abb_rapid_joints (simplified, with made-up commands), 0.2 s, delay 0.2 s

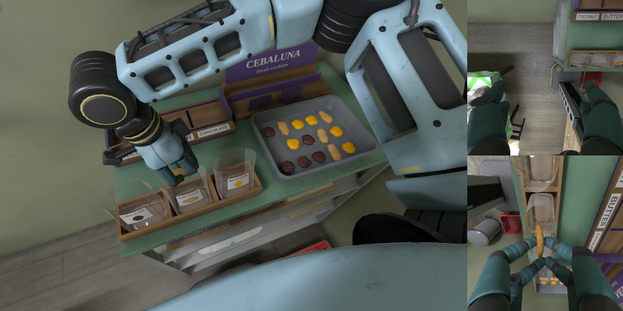R joints 112 8 -105 102 109 -90 89, 360 -5 1029, 0 -26 -97, 100 1 0, 6, tips 19 -18 130, 19 4 129, -19 5 131, -19 -6 130. L joints 154 75 -115 117 122 -115 136, 330 320 1220, 0 0 -100, 0 -100 0, 112, tips 19 66 131, 19 -66 131, -19 -66 131, -19 66 131. Torso joints 729. Base. Head -20 57. Camera 119 -21 1416, 50 -19 -84, -34 -94 0
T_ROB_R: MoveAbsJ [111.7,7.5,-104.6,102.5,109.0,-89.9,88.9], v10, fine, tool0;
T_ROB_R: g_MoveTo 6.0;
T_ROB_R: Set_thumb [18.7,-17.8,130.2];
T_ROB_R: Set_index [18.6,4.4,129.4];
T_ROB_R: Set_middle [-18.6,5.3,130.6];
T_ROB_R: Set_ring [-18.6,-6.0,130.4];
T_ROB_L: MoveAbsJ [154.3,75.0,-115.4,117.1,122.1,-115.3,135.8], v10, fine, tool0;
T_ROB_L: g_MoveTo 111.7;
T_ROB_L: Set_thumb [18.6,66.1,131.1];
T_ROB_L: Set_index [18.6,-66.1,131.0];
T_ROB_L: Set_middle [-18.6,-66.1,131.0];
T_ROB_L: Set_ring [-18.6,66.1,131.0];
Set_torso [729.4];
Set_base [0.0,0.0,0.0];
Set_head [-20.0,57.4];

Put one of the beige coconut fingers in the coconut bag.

T_ROB_R: MoveAbsJ [111.6,7.7,-104.7,102.9,108.6,-89.4,89.2], v10, fine, tool0;
T_ROB_R: g_MoveTo 0.5;
T_ROB_R: Set_thumb [18.7,-16.3,129.7];
T_ROB_R: Set_index [18.6,1.9,128.5];
T_ROB_R: Set_middle [-18.6,2.8,129.1];
T_ROB_R: Set_ring [-18.6,-2.5,128.9];
